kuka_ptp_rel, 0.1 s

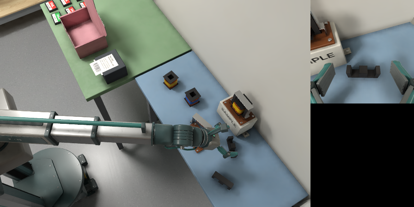R joints 33 89 133 168 17 -32 157, 867 -491 86, 79 -33 -52, -36 -93 5, 96. Torso joints 573. Camera 477 -678 1060, 20 43 -88, 87 -49 -4

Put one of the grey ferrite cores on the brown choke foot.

; hold
